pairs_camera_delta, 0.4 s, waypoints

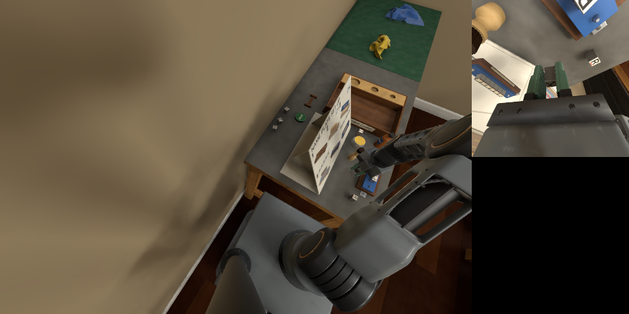R 507 55 749, -14 44 89, 32 87 -38, 19. Base. Head 31 65. Camera 791, 0 -43 -90

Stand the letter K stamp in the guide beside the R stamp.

position x=+100 y=-49 z=-10 rotation rx=+3.2 ry=-13.2 rz=-23.4 grip=-7 | base forward=+0 left=+0 turn_left=+0.0
